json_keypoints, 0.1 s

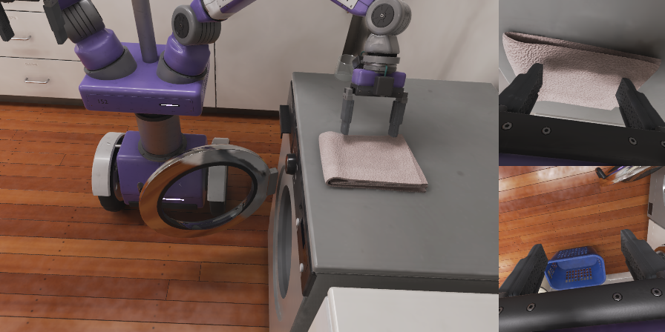R 402 -88 1039, 0 0 -100, 0 100 0, 94. L 467 599 899, 45 0 -89, 0 100 0, 94. Camera 1048 329 1383, -68 2 -73, -2 100 5
{"right": {"points": [402.1, -87.6, 1159.2, 402.1, -144.6, 1039.2, 402.2, -30.6, 1039.2]}, "left": {"points": [413.1, 598.2, 1005.8, 467.0, 655.6, 898.8, 467.2, 541.6, 898.5]}}

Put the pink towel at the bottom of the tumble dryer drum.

{"left": {"points": [413.1, 598.2, 985.8, 467.0, 655.6, 878.8, 467.2, 541.6, 878.5]}}
